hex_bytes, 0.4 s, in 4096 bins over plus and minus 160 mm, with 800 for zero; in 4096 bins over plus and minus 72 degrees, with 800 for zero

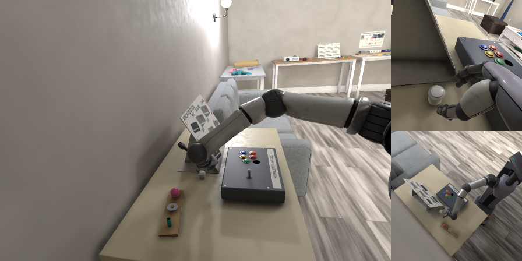R -9 488 793, -31 86 40, 79 0 61, 44, tips 12 11 105, 20 68 105, 5 67 105, -8 34 55. Base. Camera 553, -3 37 93, 100 9 0

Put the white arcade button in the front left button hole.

8068309C880080080095780383D8008007C48008017C1801800800800800800800
